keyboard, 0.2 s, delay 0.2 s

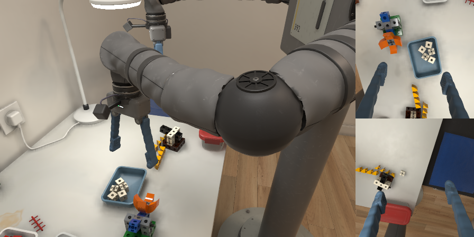R -72 329 820, 0 100 0, -16 0 99, 124. L -125 414 480, -3 99 -11, -84 4 55, 114. Camera 553, -1 54 84, 100 2 0

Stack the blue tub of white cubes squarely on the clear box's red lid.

L> a9 f15 w2 k1 q7 j1
